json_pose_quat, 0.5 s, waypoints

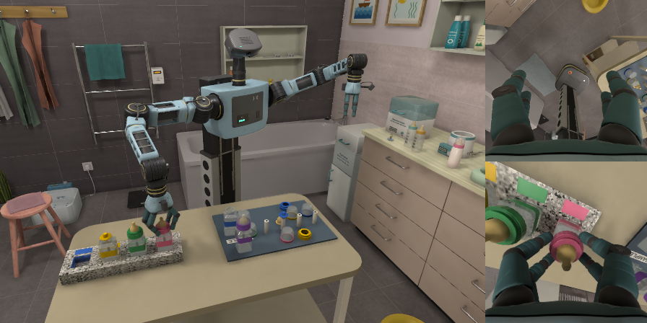R 335 -592 121, 0 0 -100, 4 100 0, 36, tips 18 -26 131, 19 26 131, -19 27 131, -19 -25 131. L 428 364 369, 0 0 -100, 52 -86 0, 112, tips 19 66 131, 19 -66 131, -19 -66 131, -19 66 131. Base. Camera 1149 -941 757, -68 60 -42, 66 75 0
{"right": {"position": [0.335, -0.592, 0.121], "rotation": [0.001, -0.020, -1.000, -0.002], "gripper": 0.036, "thumb": [0.018, -0.026, 0.131], "index": [0.019, 0.026, 0.131], "middle": [-0.019, 0.027, 0.131], "ring": [-0.019, -0.025, 0.131]}, "left": {"position": [0.428, 0.364, 0.369], "rotation": [0.001, -0.964, -0.268, 0.001], "gripper": 0.112, "thumb": [0.019, 0.066, 0.131], "index": [0.019, -0.066, 0.131], "middle": [-0.019, -0.066, 0.131], "ring": [-0.019, 0.066, 0.131]}, "base": [0.000, 0.000, 0.000]}

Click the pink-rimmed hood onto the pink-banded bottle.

{"right": {"position": [0.338, -0.586, 0.162], "rotation": [0.001, -0.028, -1.000, -0.002], "gripper": 0.048, "thumb": [0.018, -0.032, 0.131], "index": [0.019, 0.033, 0.131], "middle": [-0.019, 0.032, 0.131], "ring": [-0.019, -0.033, 0.131]}}
